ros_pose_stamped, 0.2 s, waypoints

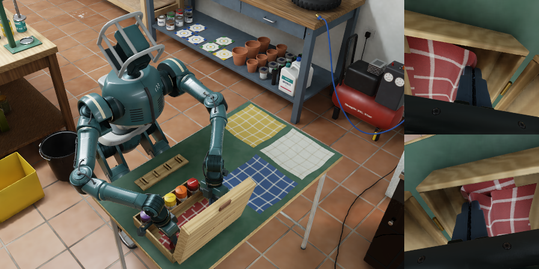R 611 -267 41, 20 21 -96, -98 4 -19, 2. L 609 -63 41, 21 -21 -96, 98 4 20, 2. Base. Camera 1345 -798 1333, -56 51 -65, 68 74 0
right_pose: {position: {x: 0.6110, y: -0.2665, z: 0.0405}, orientation: {x: -0.694, y: 0.705, z: 0.006, w: 0.146}}
right_gripper: {position: 0.0020}
left_pose: {position: {x: 0.6088, y: -0.0628, z: 0.0408}, orientation: {x: 0.691, y: 0.707, z: -0.001, w: 0.148}}
left_gripper: {position: 0.0020}
base: {forward: 0.0000, left: 0.0000, turn_left: 0.000}

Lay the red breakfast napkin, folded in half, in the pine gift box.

right_pose: {position: {x: 0.6109, y: -0.2675, z: 0.0404}, orientation: {x: -0.691, y: 0.707, z: 0.002, w: 0.149}}
right_gripper: {position: 0.0200}
left_pose: {position: {x: 0.6089, y: -0.0619, z: 0.0418}, orientation: {x: 0.689, y: 0.710, z: 0.002, w: 0.145}}
left_gripper: {position: 0.0200}
